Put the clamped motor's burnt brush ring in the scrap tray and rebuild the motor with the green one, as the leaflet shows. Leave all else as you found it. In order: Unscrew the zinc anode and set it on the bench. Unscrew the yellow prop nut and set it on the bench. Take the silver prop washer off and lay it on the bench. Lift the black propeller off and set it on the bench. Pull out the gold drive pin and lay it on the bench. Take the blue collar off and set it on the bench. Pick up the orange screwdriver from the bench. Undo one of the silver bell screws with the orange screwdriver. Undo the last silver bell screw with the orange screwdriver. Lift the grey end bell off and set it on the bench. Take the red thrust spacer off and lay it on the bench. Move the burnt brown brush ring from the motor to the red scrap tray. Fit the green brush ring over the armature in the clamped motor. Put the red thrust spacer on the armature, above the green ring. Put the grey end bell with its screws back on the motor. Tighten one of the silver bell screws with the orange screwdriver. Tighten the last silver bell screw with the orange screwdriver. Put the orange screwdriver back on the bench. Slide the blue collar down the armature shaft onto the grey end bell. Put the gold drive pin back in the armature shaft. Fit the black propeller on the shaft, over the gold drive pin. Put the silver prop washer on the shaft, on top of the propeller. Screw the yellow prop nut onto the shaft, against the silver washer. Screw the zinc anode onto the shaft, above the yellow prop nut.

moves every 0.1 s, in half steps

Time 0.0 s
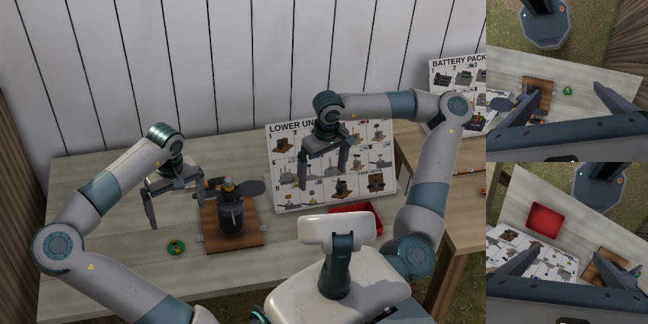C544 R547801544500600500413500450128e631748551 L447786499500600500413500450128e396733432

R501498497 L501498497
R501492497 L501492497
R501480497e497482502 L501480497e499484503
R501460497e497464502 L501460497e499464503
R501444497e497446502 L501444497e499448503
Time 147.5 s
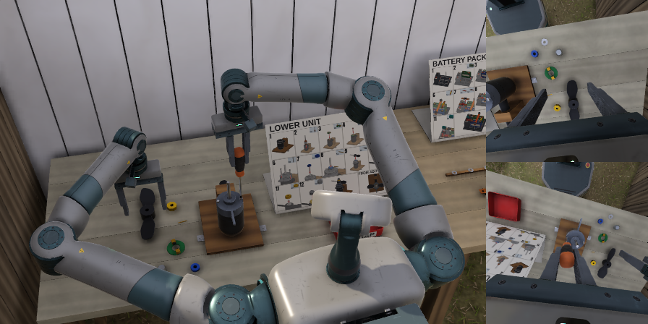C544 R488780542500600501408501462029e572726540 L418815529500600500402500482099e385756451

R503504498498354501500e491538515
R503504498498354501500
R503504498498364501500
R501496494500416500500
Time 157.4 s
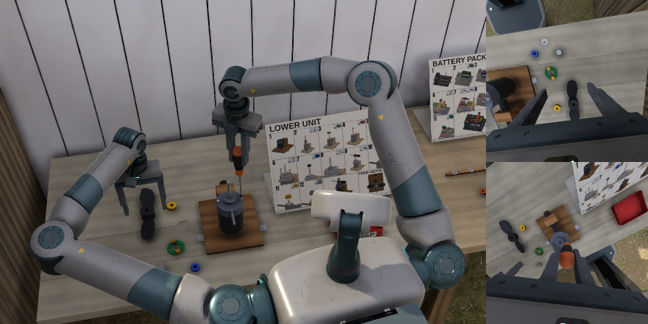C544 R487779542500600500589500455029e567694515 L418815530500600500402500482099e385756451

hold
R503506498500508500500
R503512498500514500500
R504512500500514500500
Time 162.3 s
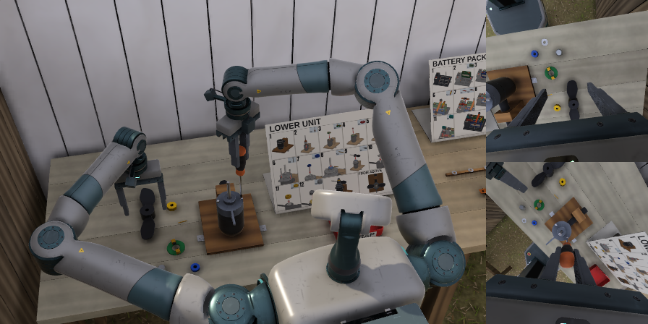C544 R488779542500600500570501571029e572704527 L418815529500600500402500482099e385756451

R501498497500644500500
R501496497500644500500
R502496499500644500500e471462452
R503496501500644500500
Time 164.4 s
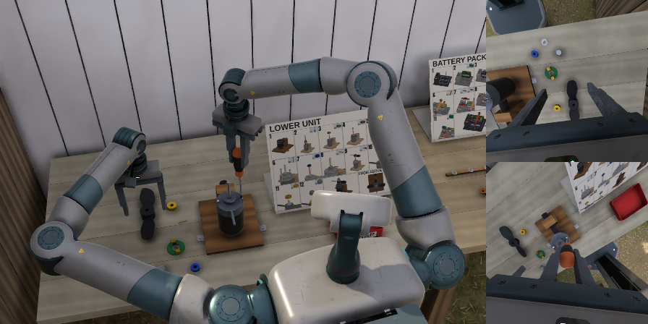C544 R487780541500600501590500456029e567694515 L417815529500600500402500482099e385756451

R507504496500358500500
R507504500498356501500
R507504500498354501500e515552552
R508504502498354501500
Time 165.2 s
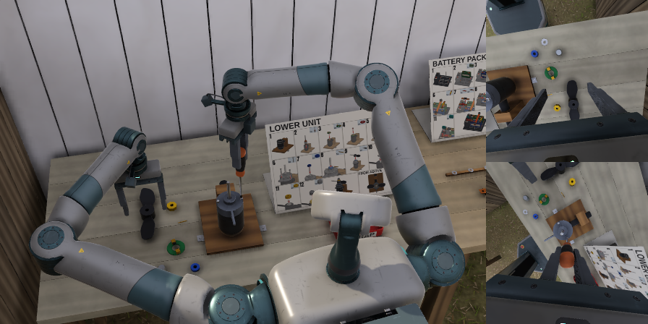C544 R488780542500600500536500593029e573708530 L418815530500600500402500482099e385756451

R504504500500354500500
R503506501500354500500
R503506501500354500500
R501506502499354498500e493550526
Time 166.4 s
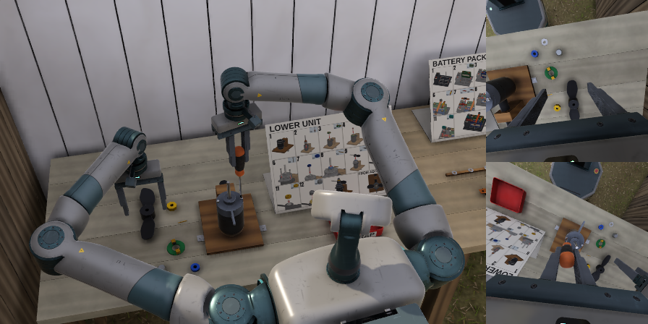C544 R487780542500600500414500449029e571728541 L418815530500600500402500482099e385756451

R503490501498482501500
R507488500499554503500
R506488498501602502500e508472490
R506492498500630500500e506466487
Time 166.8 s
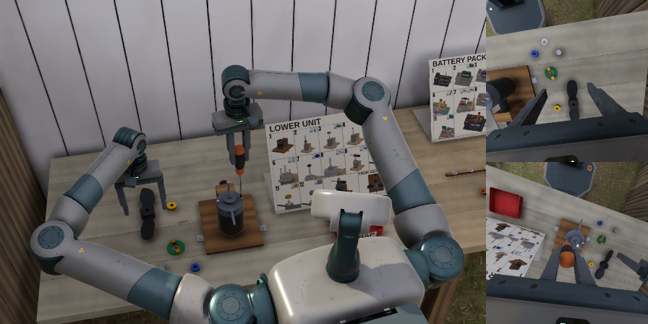C544 R488779543500600500406500466029e572727540 L418815530500600500402500482099e385756451

R505496497500640500500e502464485
R502498496500644500500
R505498497500644500500
R505498497500644500500
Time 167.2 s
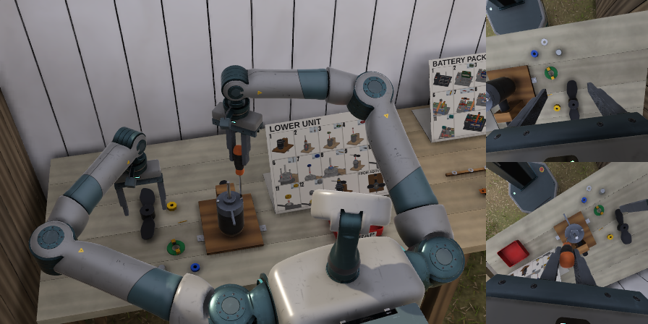C544 R488779543500600500416500555029e573721538 L417815530500600500402500482099e385756451

R507496496501644502500e503462479
R504496495500644500500e501460476
R506496494501644502500
R503496498498646501500
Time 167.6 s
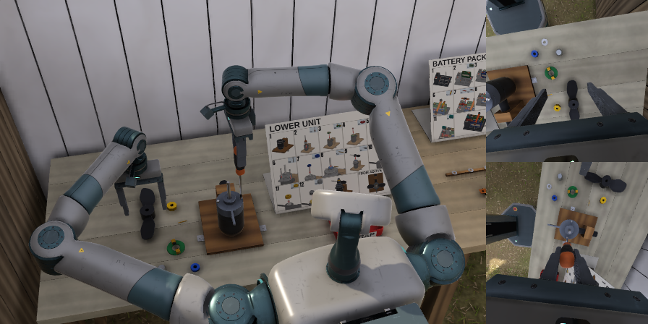C544 R488779542500600500484500599029e573714534 L418815530500600500402500482099e385756451

R502498496500646500500
R501498497500646500500e489460469
R501498497500644500500
R504496495501644502500
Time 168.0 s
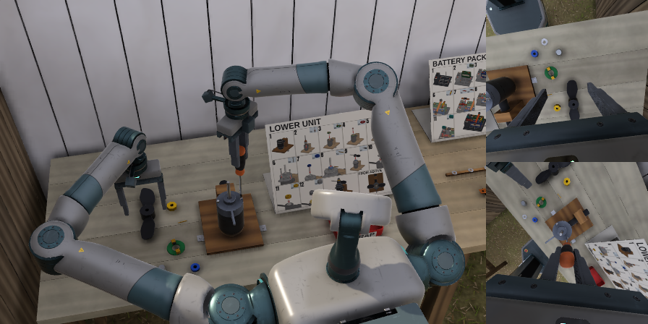C544 R488779542500600500555500584029e573707529 L418815530500600500402500482099e385756451

R502496496500644500500e484458460
R502496496500644500500
R501498497500644500500
R500496500500644500500
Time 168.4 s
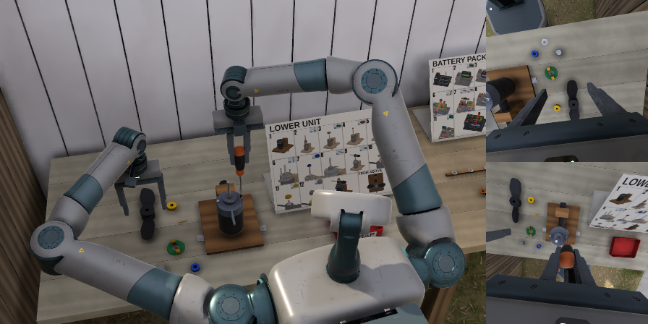C544 R488779542500600500599500515029e571699522 L418815530500600500402500482099e385756451

R502498499500644500500
R503496501500644500500e467464448
R503496501500636500500
R503496501500598500500
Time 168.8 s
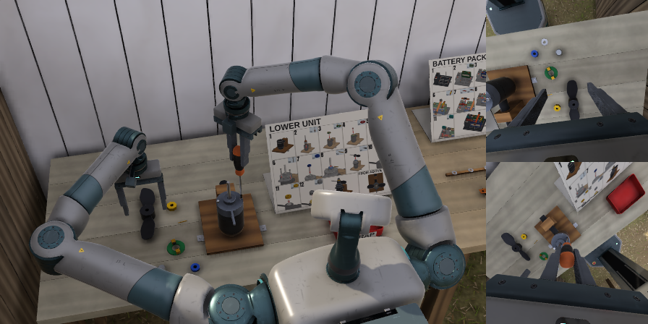C544 R488779542499600500572500431029e567693513 L418815530500600500402500482099e385756451

hold
R503498501500518500500
hold
R503498498
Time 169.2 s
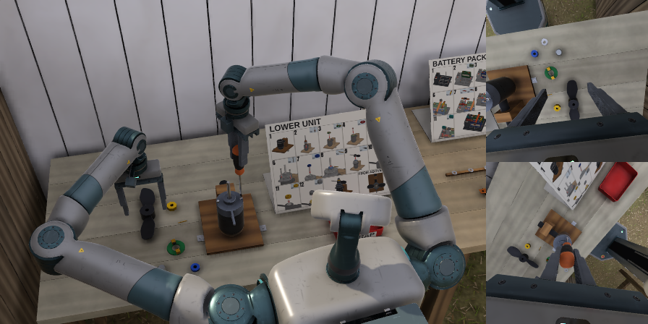C544 R487779542499600500562500421029e565691511 L418815530500600500402500482099e385756451

hold
R502502496500504500500
R502510496500512500500e494510509
R502514496500514500500e493512512
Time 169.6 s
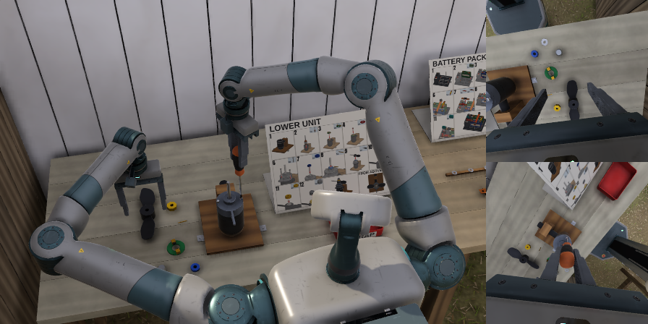C544 R487779542500600500560500420029e565691511 L418815529500600500402500482099e385756451

Re495510510
R502504496500506500500
R502504496500502500500
hold
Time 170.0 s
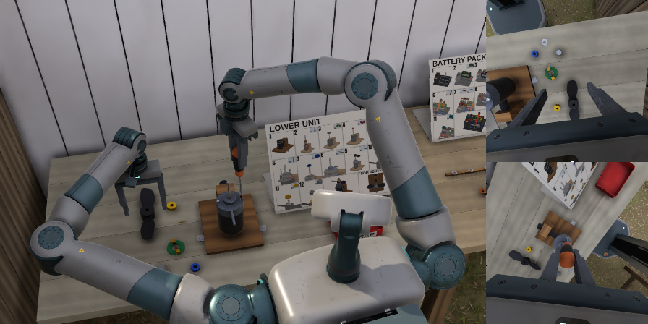C544 R487780542500600500556501417029e565691511 L418815530500600500402500482099e385756451

hold
R504504495500454500500
R504504495500406500500
R506504498498368501500
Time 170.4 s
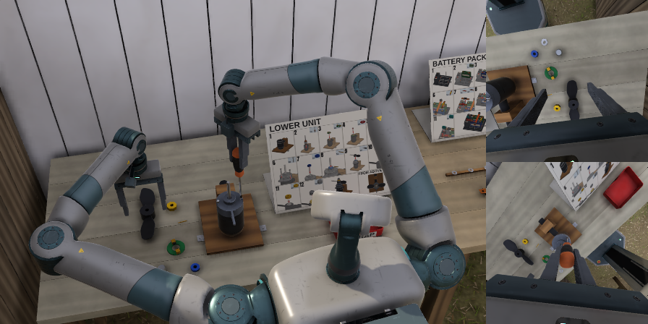C544 R487780541500600501571501430029e566692513 L417815529500600500402500482099e385756451

R506504498497358499500
R506504498497356499500
R507504500498354501500
R507504500498354501500e515554552
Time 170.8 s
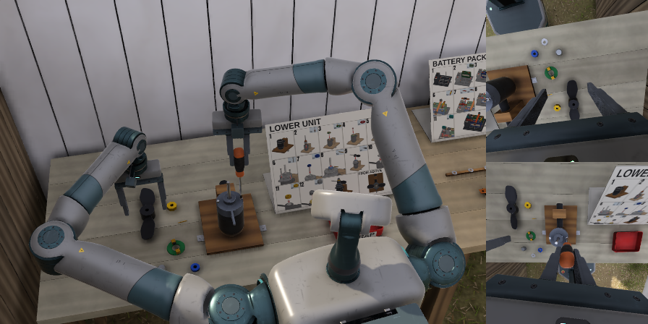C544 R488780541500600501600500504029e570700522 L418815530500600500402500482099e385756451

R507504500498354501500
R506504498500354500500
R506504498500354500500
R504504500500354500500
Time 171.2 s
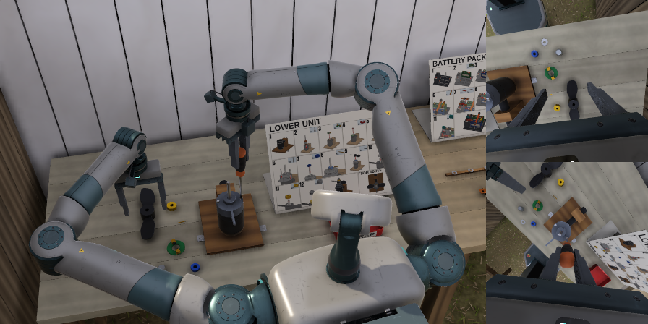C544 R488780541500600501556499583029e573707529 L418815530500600500402500482099e385756451

R502504503497354499500e499554536
R502504503497354499500
R502506503497354499500
R502506499500354500500
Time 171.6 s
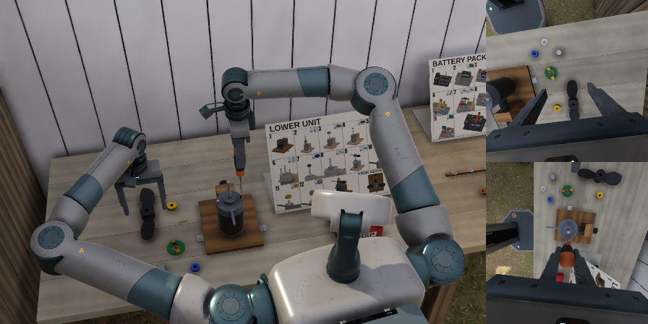C544 R488780542500600500476500597029e573715534 L418815530500600500402500482099e385756451

R503506501498354501500
R503506501498354501500e496546524
R503506501498354501500
R503506501498354501500
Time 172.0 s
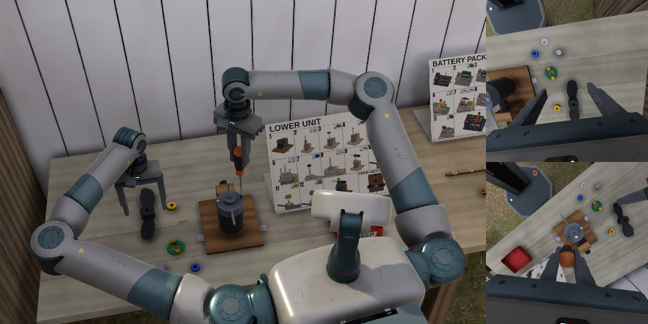C544 R488780542500600500412500547029e573721538 L418815530500600500402500482099e385756451

R501506497500352500500
R501506497500352500500
R501504497500364500500
R501496502497416499500
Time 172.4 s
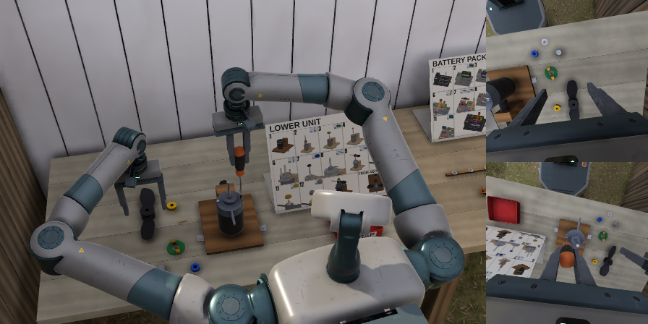C544 R488780542500600501403500476029e572728541 L418815530500600500402500482099e385756451

R501490502497482499500e493500497
R504488500498550501500
R506488498500594500500
R508492497500618500500
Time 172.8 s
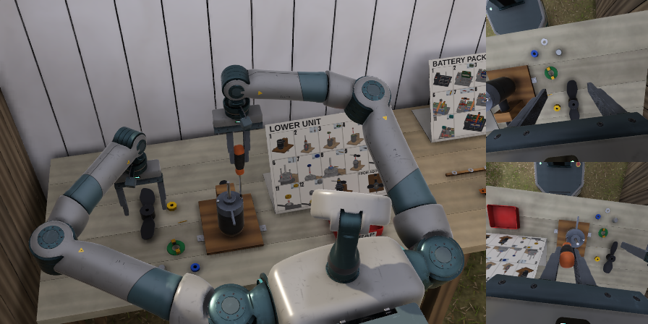C544 R488779543500600500401500486029e572726540 L417815530500600500402500482099e385756451

R505496497500628500500
R503498498500630500500e502470485
R505498497500630500500
R503496498500630500500
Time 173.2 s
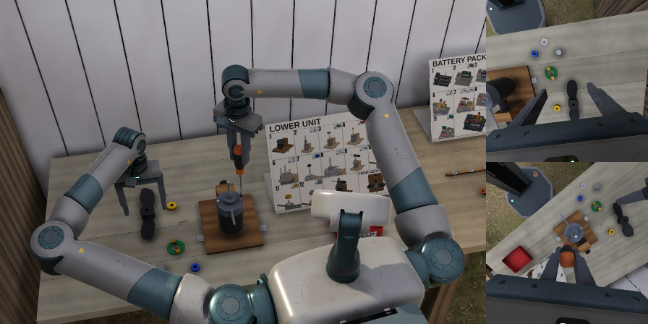C544 R488779543500600500423500564029e573721538 L417815530500600500402500482099e385756451

R506496494501630502500
R504498495500630500500
R504498495500630500500e499464479
R502498496500632500500
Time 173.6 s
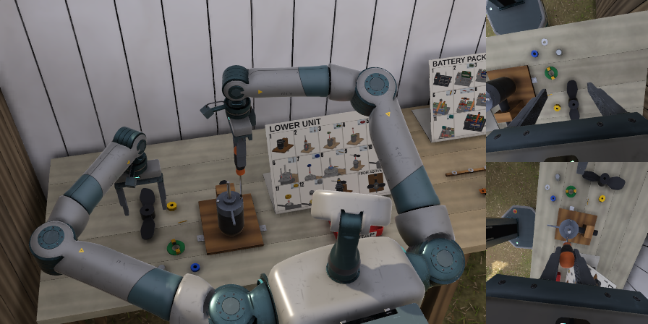C544 R488779542500600499488501599029e573716535 L418815530500600500402500482099e385756451

R504496495501632502500
R504498495501630502500
R502496496500630500500e491464470
R501496497500630500500
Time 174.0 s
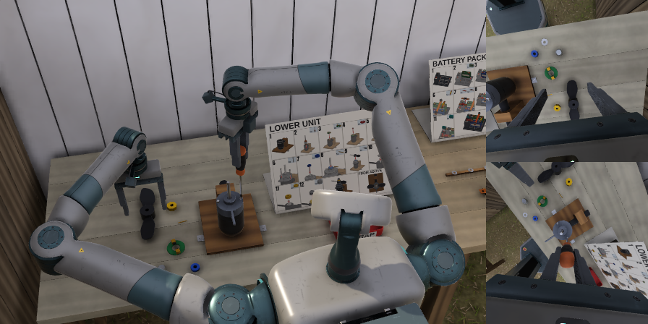C544 R488779542500600500559500581029e574709530 L418815530500600500402500482099e385756451

R500496496500624500500
R502498499500590500500
hold
R503498501
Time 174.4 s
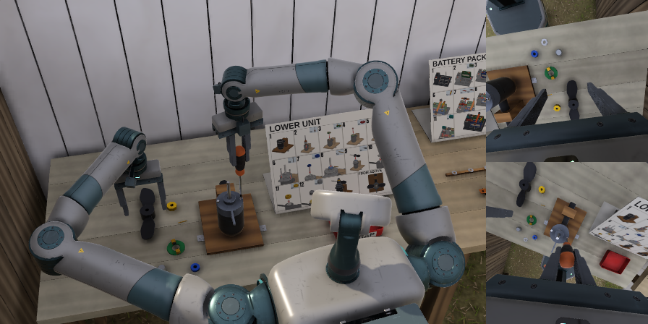C544 R488779542500600500590500544029e572704526 L417815529500600500402500482099e385756451

hold
hold
hold
R503506498500508500500
R503512498500514500500
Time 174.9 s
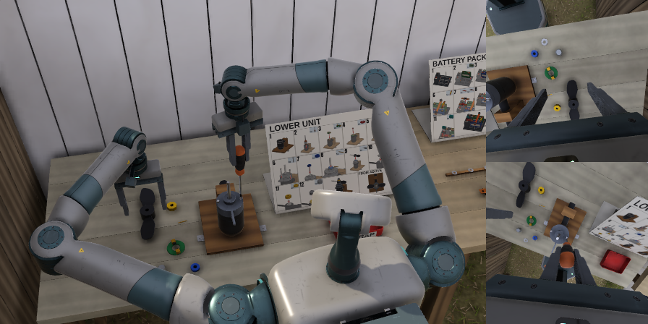C544 R488779542500600500590500543029e572704526 L418815530500600500402500482099e385756451

R503512498500514500500
hold
hold
hold
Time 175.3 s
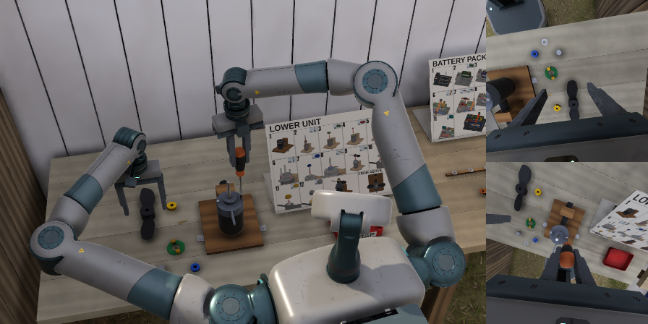C544 R488780542500600500593500537029e572703526 L418815529500600500402500482099e385756451

R503504498500454500500
R503504498500408500500e505532526
R508504497501370502500
R506504501498358501500
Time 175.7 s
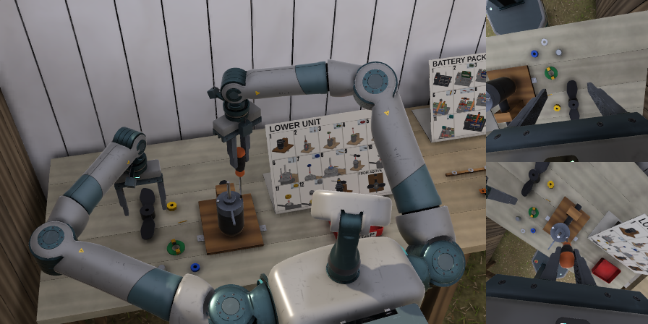C544 R488780542500600500572499570029e572707529 L417815529500600500402500482099e385756451

R506504501498354501500
R504504500500354500500e500552533
R504504500500354500500
R503504501500354500500
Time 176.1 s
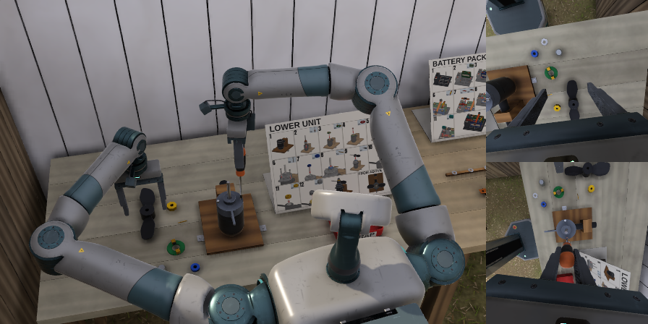C544 R488780542500600500507500600029e574714534 L418815530500600500402500482099e385756451

R503504501500354500500e496548527
R504504502498354501500
R504504502498354501500
R502504499500354500500
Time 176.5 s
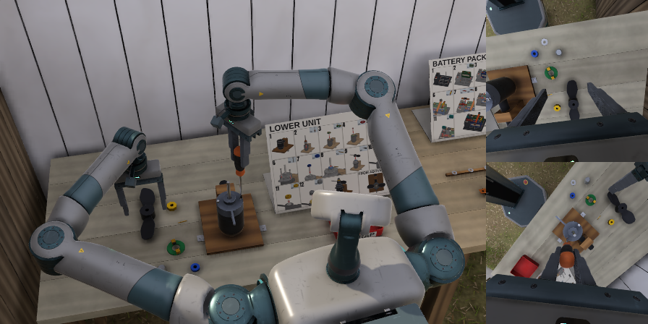C544 R488780542499600500424499565029e574721538 L418815530500600500402500482099e385756451

R500506500500352500500e487542518
R500506500500352500500
R502506499500354500500
R499506498500354500500
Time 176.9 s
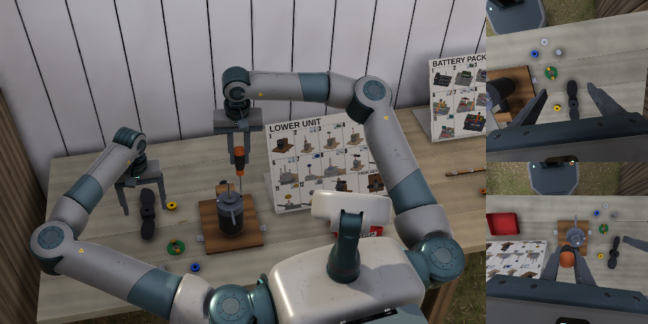C544 R488780543499600500401499486029e573727540 L418815529500600500402500482099e385756451

R501506497500354500500
R501506497500354500500
R501506497500354500500e487532509
R501506497500360500500
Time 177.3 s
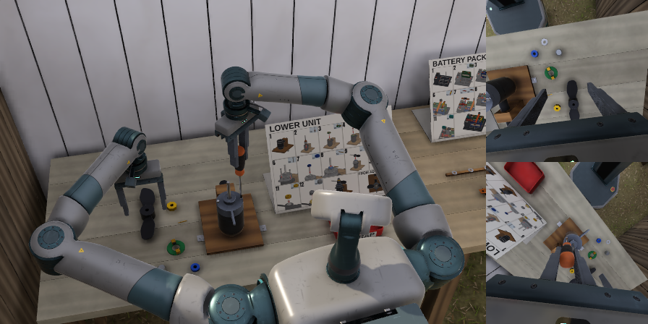C544 R488780543500600500444500417029e571732542 L418815530500600500402500482099e385756451

R501506497500400500500
R501506497500444500500
hold
hold
